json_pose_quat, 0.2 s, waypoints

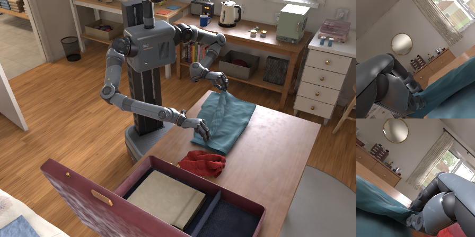R 730 -28 52, 61 34 -72, 63 35 70, 2, tips 16 34 124, 24 51 125, 6 54 127, -13 48 121. L 448 284 77, 62 33 -71, -63 -33 -70, 0, tips 17 -35 124, 24 -51 125, 6 -50 126, -13 -48 121. Base. Camera 1647 -700 1054, -69 38 -62, 49 87 -2
{"right": {"position": [0.730, -0.028, 0.052], "rotation": [0.190, 0.469, 0.798, 0.326], "gripper": 0.002, "thumb": [0.016, 0.034, 0.124], "index": [0.024, 0.051, 0.125], "middle": [0.006, 0.054, 0.127], "ring": [-0.013, 0.048, 0.121]}, "left": {"position": [0.448, 0.284, 0.077], "rotation": [0.326, -0.790, 0.480, -0.197], "gripper": 0.000, "thumb": [0.017, -0.035, 0.124], "index": [0.024, -0.051, 0.125], "middle": [0.006, -0.050, 0.126], "ring": [-0.013, -0.048, 0.121]}, "base": [0.000, 0.000, 0.000]}

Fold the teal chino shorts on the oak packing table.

{"right": {"position": [0.726, -0.031, 0.048], "rotation": [0.190, 0.470, 0.799, 0.325], "gripper": 0.000, "thumb": [0.021, 0.071, 0.106], "index": [0.022, 0.028, 0.114], "middle": [0.006, 0.039, 0.119], "ring": [-0.012, 0.048, 0.121]}, "left": {"position": [0.443, 0.275, 0.067], "rotation": [0.325, -0.790, 0.481, -0.196], "thumb": [0.022, -0.071, 0.107], "index": [0.022, -0.028, 0.114], "middle": [0.006, -0.037, 0.119], "ring": [-0.012, -0.048, 0.121]}, "base": [0.000, 0.000, 0.001]}
